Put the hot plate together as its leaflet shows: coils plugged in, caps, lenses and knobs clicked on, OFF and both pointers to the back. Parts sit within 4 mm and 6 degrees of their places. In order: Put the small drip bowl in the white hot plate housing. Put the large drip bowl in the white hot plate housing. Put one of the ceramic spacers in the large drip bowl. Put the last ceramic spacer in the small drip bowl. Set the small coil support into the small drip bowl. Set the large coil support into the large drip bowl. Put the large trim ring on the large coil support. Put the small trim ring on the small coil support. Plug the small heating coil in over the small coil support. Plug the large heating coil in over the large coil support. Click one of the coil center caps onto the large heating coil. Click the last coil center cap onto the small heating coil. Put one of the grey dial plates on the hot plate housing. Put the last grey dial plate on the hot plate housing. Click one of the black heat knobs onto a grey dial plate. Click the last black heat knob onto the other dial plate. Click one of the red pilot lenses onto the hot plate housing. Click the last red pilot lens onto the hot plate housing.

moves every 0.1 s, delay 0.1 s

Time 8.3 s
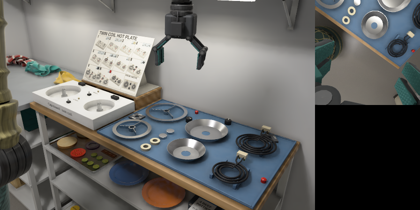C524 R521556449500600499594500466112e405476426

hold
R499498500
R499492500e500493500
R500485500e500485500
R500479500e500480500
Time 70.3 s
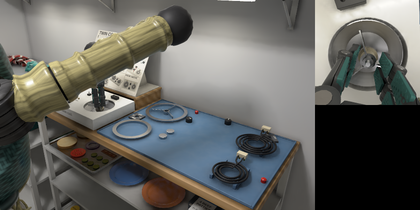C524 R438621543500600500534500406038e517528461

R527473501e509491478
R540486502e513500475
R548496503e515506474
R551502503e515509475
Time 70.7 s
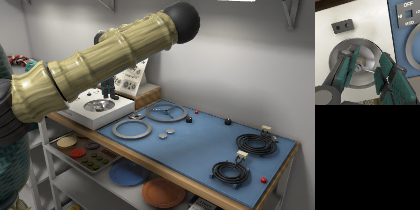C524 R453615544500600500534500406038e522527450

R550504502e514509476
R550503502500499499500e512509479
R550503503e510509481
R551504503e509509482
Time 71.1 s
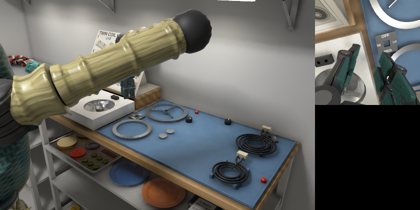C524 R476617545500600500535500406038e528531440

R550504503e508509484
R549503503e507508486
R550503503e507508486
R550503503e506508489
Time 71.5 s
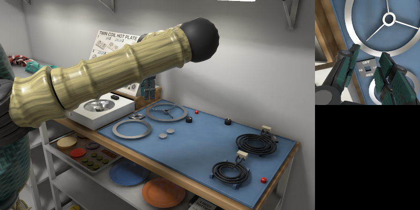C524 R499619546500600499535500406038e531535433

R544509502e505510492
R534519502
R521523502
R509521501
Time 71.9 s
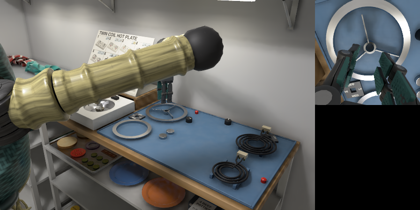C524 R515626547500600499535499406038e533540432

R501515500
R499506500
hold
hold
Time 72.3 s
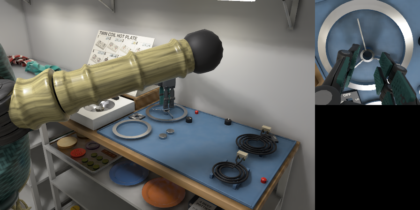C524 R515630547500600500535499406038e533541432

R499503501500500500507e501505500
R499506501
R500508500
R500509501
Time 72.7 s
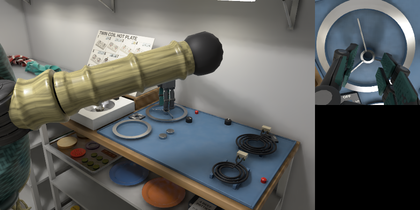C524 R515632547500600499535499406045e533543432

R499512501
R499514500
R500512500
R500508500e501507502
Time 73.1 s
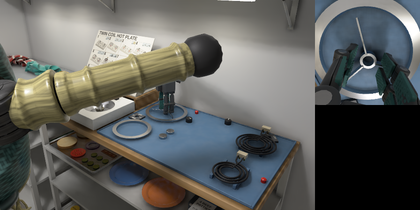C524 R515638547500600499535499406045e533545434

R499504500
hold
R500500500
hold
R499500500500499500460
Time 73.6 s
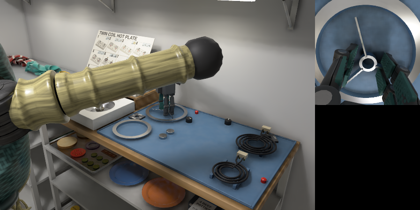C524 R515639547500600500535500406045e534546434

R499500500500499500460
R500499500500500500460
R500499500500501500471
R499498500
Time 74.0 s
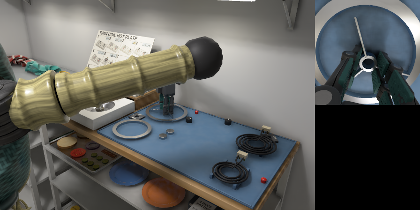C524 R515639547500600500536500407029e534546434

R499488500
R499476500
R494465498e499486493
R487460494e499485491
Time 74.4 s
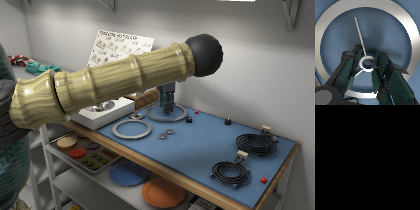C524 R515632547500600500535500406029e533542432

R475465488e498482490
R463474482e498483489
R455486479e499487490
R452494480e498490496
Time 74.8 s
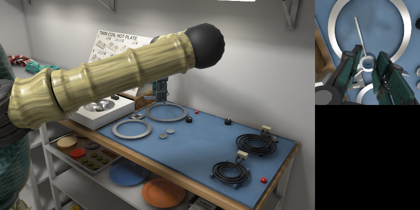C524 R502618541501600500535500406029e533535427

R450498485e497492504
R447498491e494492513
R447497500e491491523
R447497509e488492532
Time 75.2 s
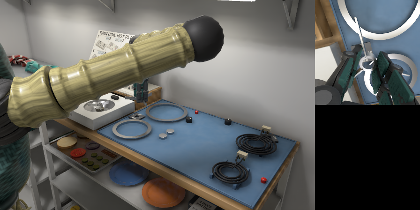C524 R480617535501600500535500406029e530531432

R448498518e484492540
R451499523e481493543
R453497526e479494544
R453496527e477495544
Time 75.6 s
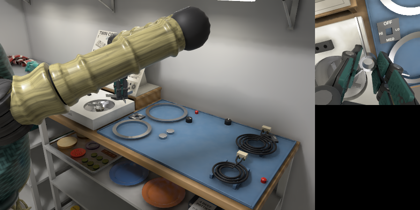C524 R455616545500600499535499406029e522527450

R453497527e475496543
R453498527e474497542
R454497527e472498541
R454498526e471498539
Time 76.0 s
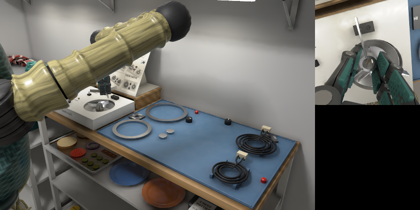C524 R437615556500600499535499406029e510525470

R454498526e469499538
R453497527e467499537
R453497526e466501536
R454498526e465502534
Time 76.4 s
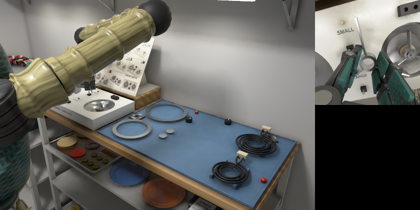C524 R416614568500600499535499406029e495525487

R454498527e463502533
R454497527e462503531
R454497526e460503530
R456499525e461505528
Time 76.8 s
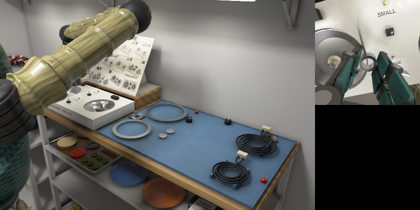C524 R393613581500600499535499406029e478526501

R462507523e466509524
R470517518e472513520
R483522510e484513513
R495520503e495510506
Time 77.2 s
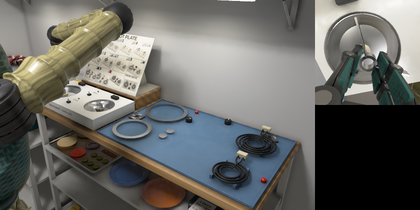C524 R380618589500600499535499406029e465531510

R501511500
hold
R501500500
hold
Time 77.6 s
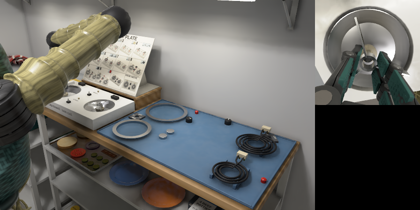C524 R380622589500600500535500406029e465533511

hold
hold
R500499499
hold
hold
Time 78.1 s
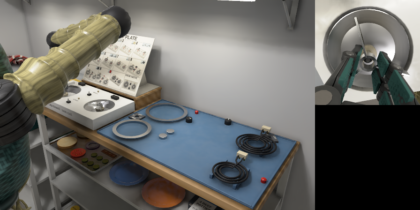C524 R380622589500600500535500406029e465533511

R501502500
R501504501
R500505501500501501500
R500504500
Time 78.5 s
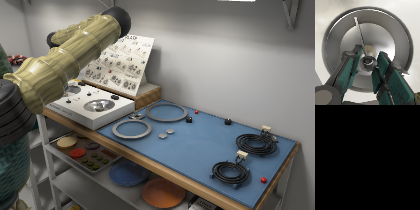C524 R380623589500600500535500406029e466534511

R500502499500500500500
hold
R500500500
hold
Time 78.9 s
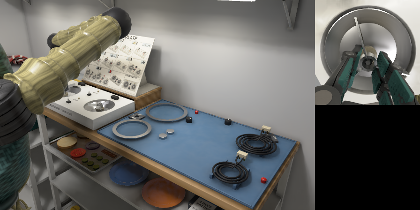C524 R380625589500600500534500406029e466534511

R500500500
R500505500
R500510500e500506502
R500510500e501508502
R500507500
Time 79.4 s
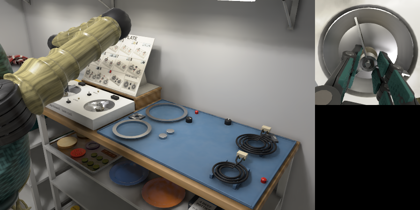C524 R380628589500600500534500406029e466536511

R500504499
hold
R500500500
hold
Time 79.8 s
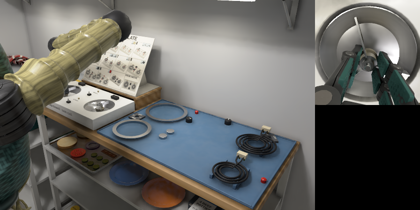C524 R380629589500600500534500406029e466537512

R500500500500500500514
R500500500500500500509
hold
hold
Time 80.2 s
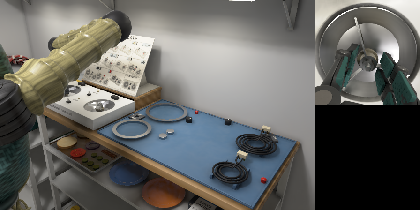C524 R380629589500600500534500406038e466537512

R500498500
R500489499
R502478499e502489496
R510469495e510484490
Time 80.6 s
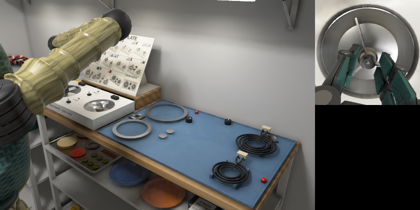C524 R381624589500600500534500406038e466534511

R521467489e519480483
R534478482e530484477
R544491478e538493474
R548499477e540497472
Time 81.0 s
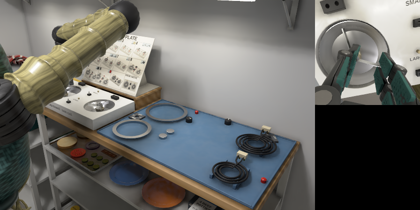C524 R394615582500600500534501406038e479527501

R548502477e539498470
R547502476e537498469
R548501476e536499468
R548501476e535500466
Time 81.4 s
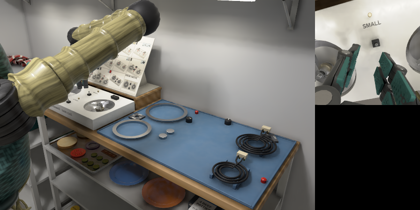C524 R416615571499600500534501406038e496526487

R548502476e533501465
R548502476e530501465
R548501477e529502464
R547502477e527502463
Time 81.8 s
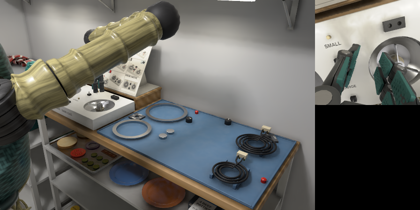C524 R437616561499600500535501406038e511527470

R548502476e526503462
R547501476e524504461
R547501476e523505460
R548502476e521505460
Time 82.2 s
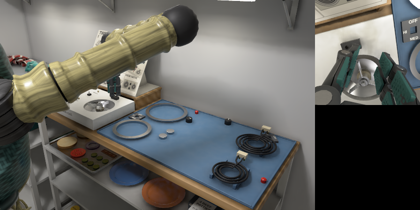C524 R459617550499600500534500406038e522529452

R548502477e518504461
R547502478e517507461
R548501479e515507462
R549501480e513508464
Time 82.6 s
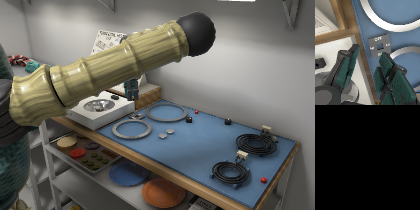C524 R480618540499600500534500406038e530532434

R550501482e511508466
R550502484e509507469
R551502485e507506472
R551502486e506507474
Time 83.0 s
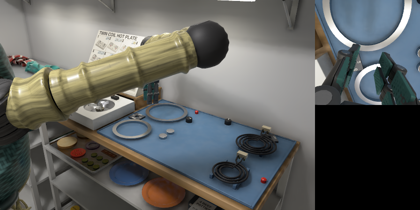C524 R503619532499600500535500406038e534535419

R550502488e505508478
R543511490e505511483
R533520492e504512490
R518523496e503512497
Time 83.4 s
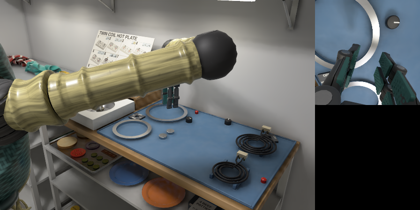C524 R522624527499600499534500406038e537540411

R505520499e502509501
R499511500e501505502
hold
R499499501500500499500
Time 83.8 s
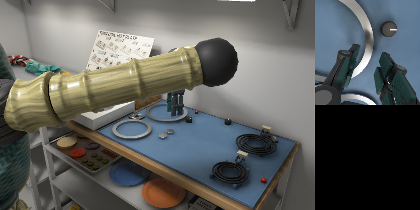C524 R523629527499600499534500406038e537543411

hold
R499501500500500500497
R499507500
R499513501
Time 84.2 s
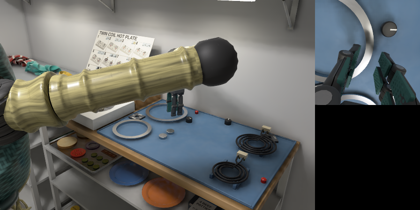C524 R523631527500600499535499406035e537543411

R499516501
R499515500
R499512500
R500508500e501506501
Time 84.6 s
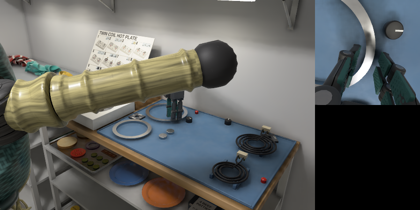C524 R523637527500600499535499406035e537545413

R500504500e501505500
hold
hold
hold
hold
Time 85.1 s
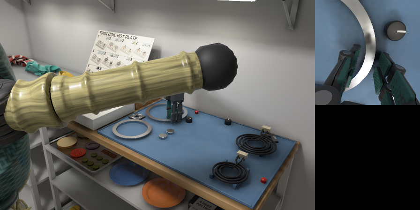C524 R523638527500600499535499406035e538546413

hold
R499500501
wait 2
R499499500
hold
R499499500500500499465
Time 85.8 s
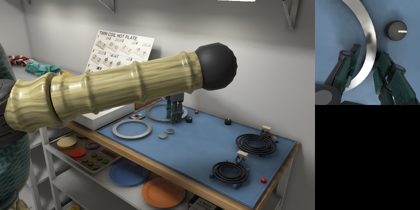C524 R523638527500600499535499406035e538546413

hold
hold
R500500500
R500498500
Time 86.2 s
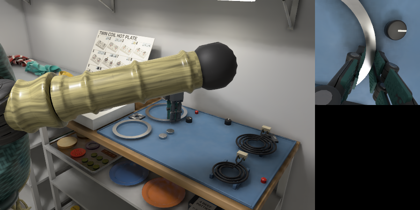C524 R523638527500600499535499406019e538546413

R500489500
R499477500
R498465500e498488493
R499457500e498487492
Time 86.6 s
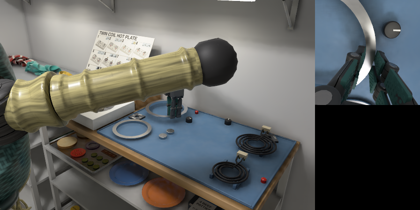C524 R523629527501600499535499406019e537542411

R500453500e497484493
R499452500e496482494
R495453498e495481495
R489454496e495481493
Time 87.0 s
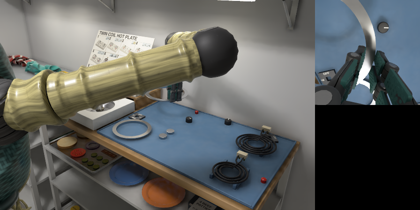C524 R522608527501600499535499406019e535534408

R479459492e495482492
R469468488e496485490
R459481485e497490491
R453493483e498493492
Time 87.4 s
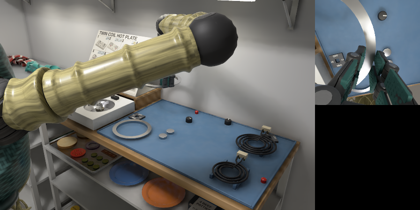C524 R507594521501600500534499406019e533527404

R451503482e499495494
R451507482e499496497
R450509482e499497500
R450509484e498496505
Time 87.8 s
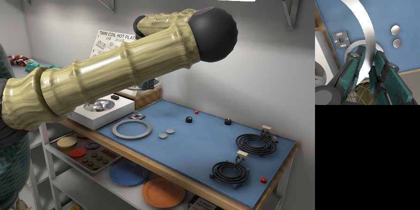C524 R488596514501600500534499406019e533525403

R449509488e497494512
R448509493e496492520
R447509499e494491528
R448510504e492491535
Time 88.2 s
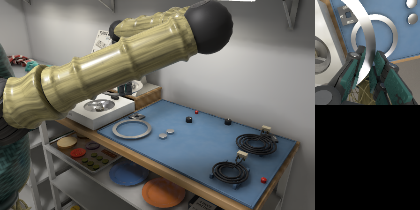C524 R465600510501600499534499406019e530521412

R449510511e489491543
R450510516e486491549
R451510522e483492552
R454509527e480494553
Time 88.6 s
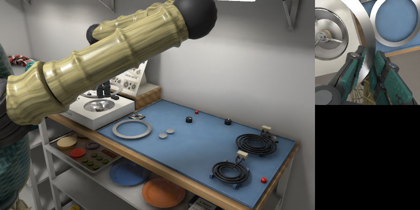C524 R441605518501600499534498406019e524516434

R457508532e478497554
R459508535e476499553
R460509536e475501551
R461508537e473502549
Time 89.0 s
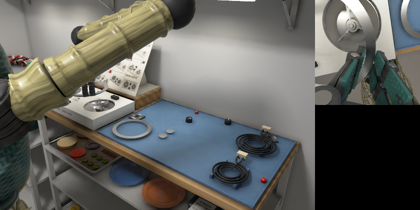C524 R426608531501600498534498406019e513515458

R461508537e471503547
R462508537e470505544
R462508537e469506542
R461508537e468507540
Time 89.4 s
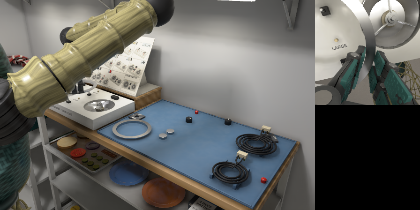C524 R407612549501600498534498406019e499517478

R461509537e466508539
R462509537e466510537
R464511534e468511533
R470514528e472512527
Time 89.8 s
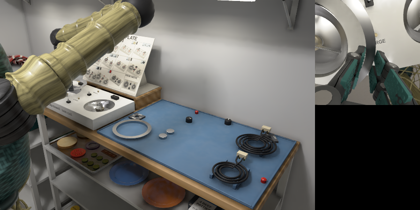C524 R393616563501600498534498406019e484521495

R482517518e483512518
R493517508e494511509
R498511502e500507503
Re501502500
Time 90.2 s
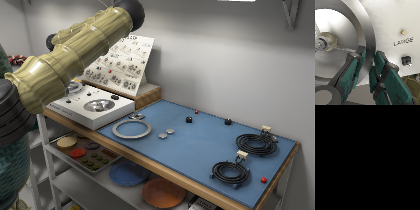C524 R388623567501600499534499406019e479526500

hold
hold
R501504500
R501508501
